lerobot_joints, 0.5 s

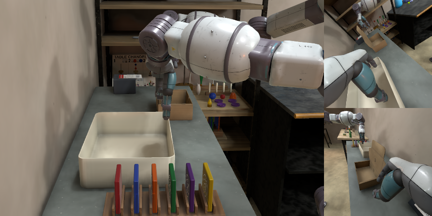R joints 71 44 -39 62 104 -89 -43, 762 -350 162, -32 29 -90, 53 85 9, 17, tips 21 32 153, 23 84 155, 8 54 93. L joints 78 50 -58 83 99 -77 -56, 738 280 160, -1 4 -100, -15 99 4, 68, tips 22 3 153, 22 -118 154, 9 -55 93. Torso joints 526. Base. Camera 650 1312 504, 9 -94 -32, -100 -10 1
{"right_j1.pos": 70.5, "right_j2.pos": 43.7, "right_j3.pos": -38.9, "right_j4.pos": 62.0, "right_j5.pos": 103.6, "right_j6.pos": -88.6, "right_j7.pos": -43.3, "right_grip.pos": 14, "right_thumb_x.pos": 21.2, "right_thumb_y.pos": 31.6, "right_thumb_z.pos": 153.1, "right_index_x.pos": 22.6, "right_index_y.pos": 84.0, "right_index_z.pos": 154.9, "right_middle_x.pos": 8.4, "right_middle_y.pos": 53.9, "right_middle_z.pos": 92.7, "left_j1.pos": 77.6, "left_j2.pos": 50.0, "left_j3.pos": -58.2, "left_j4.pos": 83.3, "left_j5.pos": 99.4, "left_j6.pos": -76.8, "left_j7.pos": -56.0, "left_grip.pos": 57, "left_thumb_x.pos": 21.6, "left_thumb_y.pos": 2.5, "left_thumb_z.pos": 153.4, "left_index_x.pos": 21.9, "left_index_y.pos": -117.8, "left_index_z.pos": 154.0, "left_middle_x.pos": 8.6, "left_middle_y.pos": -54.7, "left_middle_z.pos": 93.0, "t1.pos": 526.1, "forward.pos": 0.0, "left.pos": 0.0, "turn_left.pos": 0.0}

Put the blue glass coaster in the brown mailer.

{"right_j1.pos": 70.5, "right_j2.pos": 43.7, "right_j3.pos": -38.9, "right_j4.pos": 62.0, "right_j5.pos": 103.6, "right_j6.pos": -88.6, "right_j7.pos": -43.4, "right_grip.pos": 14, "right_thumb_x.pos": 21.2, "right_thumb_y.pos": 31.4, "right_thumb_z.pos": 153.5, "right_index_x.pos": 22.4, "right_index_y.pos": 83.2, "right_index_z.pos": 154.6, "right_middle_x.pos": 8.0, "right_middle_y.pos": 54.3, "right_middle_z.pos": 92.3, "left_j1.pos": 78.2, "left_j2.pos": 52.5, "left_j3.pos": -56.0, "left_j4.pos": 70.9, "left_j5.pos": 103.4, "left_j6.pos": -82.2, "left_j7.pos": -69.4, "left_grip.pos": 57, "left_thumb_x.pos": 21.9, "left_thumb_y.pos": 1.7, "left_thumb_z.pos": 153.4, "left_index_x.pos": 21.9, "left_index_y.pos": -118.0, "left_index_z.pos": 154.0, "left_middle_x.pos": 8.6, "left_middle_y.pos": -54.7, "left_middle_z.pos": 93.1, "t1.pos": 525.9, "forward.pos": 0.0, "left.pos": 0.0, "turn_left.pos": 0.0}
